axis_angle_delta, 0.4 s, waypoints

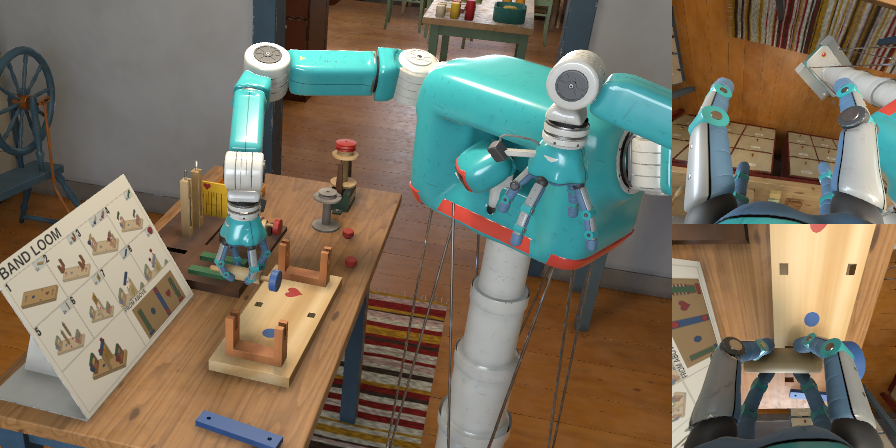R 496 -254 154, 0 -1 -100, 23 97 0, 34, tips 0 -23 122, 23 0 122, 0 24 122, -24 0 122. L 349 270 434, 0 0 -100, 0 -100 0, 126, tips 0 73 123, 73 0 123, 0 -73 123, -73 0 123. Base. Camera 1258 755 915, -63 -63 -46, -73 68 6

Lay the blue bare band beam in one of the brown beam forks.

right position: 3.0 8.7 -0.2; rotation: 0.41 -0.65 -0.64 0.6; gripper: 1.9; thumb: 0.0 1.3 -0.6; index: -2.0 0.0 -0.9; middle: 0.0 -2.0 -0.9; ring: 2.1 0.0 -1.0
left position: 0.0 0.0 0.0; rotation: -0.92 0.38 0.03 0.1
base: 0.0 0.0 0.0
